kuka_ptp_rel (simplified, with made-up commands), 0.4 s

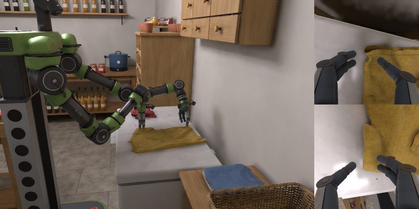R joints -36 27 97 28 -99 138, 493 136 895, -1 -8 -100, -2 -100 8, 46, tips 0 -32 145, 12 31 147, -12 31 147. L joints 0 53 48 40 -88 100, 784 147 894, 11 -2 -99, 14 -99 3, 46, tips 0 32 146, 12 -31 147, -12 -31 147. Torso joints 538. Base. Camera 392 -1189 1484, 14 94 -32, 99 -15 1

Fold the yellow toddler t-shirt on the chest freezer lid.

R: PTP_REL {A1 0.03, A2 -1.17, A3 -1.30, A4 -0.15, A5 2.16, A6 -1.19}
R: GRIP(46.4)
L: PTP_REL {A1 0.05, A2 -0.15, A3 -2.52, A4 0.11, A5 2.01, A6 -1.78}
L: GRIP(46.4)
